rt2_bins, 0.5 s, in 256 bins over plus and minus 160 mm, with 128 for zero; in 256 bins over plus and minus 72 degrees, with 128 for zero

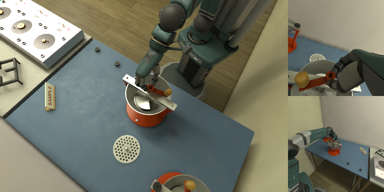R 604 214 217, 1 27 -96, 100 -2 0, 15, tips 16 31 124, 21 64 125, 4 59 124. Camera 798 433 741, -26 -34 -90, -83 56 3

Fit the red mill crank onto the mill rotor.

0 127 125 126 148 131 105 253 128 128 128 128 128 128 128 128 128
